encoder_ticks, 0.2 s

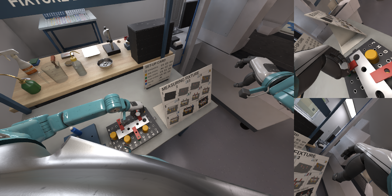R joints 42 63 -39 134 17 -69 62, 502 -268 384, 56 0 -83, 83 0 56, 65, tips 15 6 125, 24 87 125, 7 87 126. L joints 19 45 -50 119 31 -58 19, 366 146 96, -1 1 -100, -78 63 1, 22, tips 16 -28 124, 23 -66 125, 6 -65 125. Torso joints 472. Base. Head 14 53. Camera 97 19 660, 58 15 -80, 25 -97 0
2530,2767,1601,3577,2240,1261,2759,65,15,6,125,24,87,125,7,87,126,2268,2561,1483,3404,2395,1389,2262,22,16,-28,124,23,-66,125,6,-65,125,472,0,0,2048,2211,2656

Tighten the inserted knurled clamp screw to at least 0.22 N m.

2530,2768,1602,3578,2240,1262,2759,66,15,6,125,24,86,125,7,87,126,2416,2610,1370,3312,2734,1487,1864,7,16,-42,120,23,-60,123,6,-57,122,472,0,0,2048,2210,2656
